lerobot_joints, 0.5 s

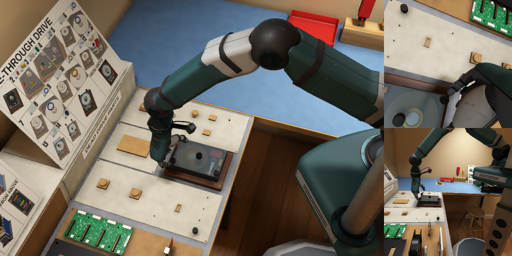R joints -55 57 83 39 -61, 383 421 85, 26 -54 -80, -34 72 -60, 49, tips 15 3 125, 15 90 126, 6 44 74. Torso joints 740. Base. Camera -340 606 1145, 59 -19 -79, -31 -95 0
{"j1.pos": -54.9, "j2.pos": 57.4, "j3.pos": 83.4, "j4.pos": 39.0, "j5.pos": -60.5, "grip.pos": 51, "thumb_x.pos": 14.8, "thumb_y.pos": 2.9, "thumb_z.pos": 124.5, "index_x.pos": 15.0, "index_y.pos": 90.1, "index_z.pos": 125.5, "middle_x.pos": 6.5, "middle_y.pos": 43.7, "middle_z.pos": 73.8, "t1.pos": 740.4, "forward.pos": 0.0, "left.pos": 0.0, "turn_left.pos": 0.0}

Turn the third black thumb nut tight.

{"j1.pos": -56.4, "j2.pos": 54.4, "j3.pos": 90.0, "j4.pos": 35.4, "j5.pos": -124.9, "grip.pos": 51, "thumb_x.pos": 14.9, "thumb_y.pos": 3.0, "thumb_z.pos": 124.5, "index_x.pos": 14.9, "index_y.pos": 90.1, "index_z.pos": 125.5, "middle_x.pos": 6.5, "middle_y.pos": 43.5, "middle_z.pos": 73.6, "t1.pos": 740.4, "forward.pos": -0.2, "left.pos": 0.0, "turn_left.pos": 0.0}
